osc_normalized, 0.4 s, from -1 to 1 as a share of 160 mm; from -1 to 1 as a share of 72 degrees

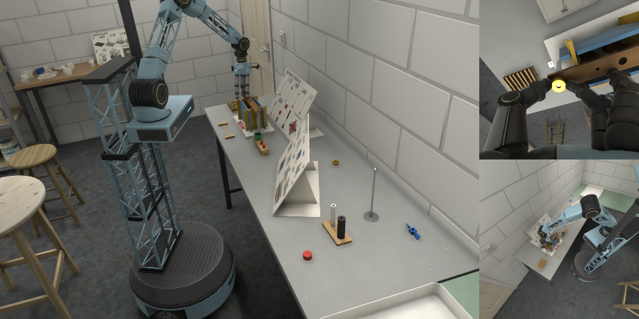R 343 643 183, -2 0 -100, 7 -100 0, 24, tips 0 -25 176, 30 95 176, 0 22 178, -30 94 176. Base. Camera 855 -1483 1034, -23 82 -52, 97 21 -11

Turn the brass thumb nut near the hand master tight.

[-0.003, 0.001, 0.002, -0.003, -0.004, -0.153, 0.65, 0.000, -0.052, 0.013, 0.000, 0.000, 0.000, 0.000, 0.063, 0.016, 0.000, 0.000, 0.000, 0.000, 0.000, 0.000]
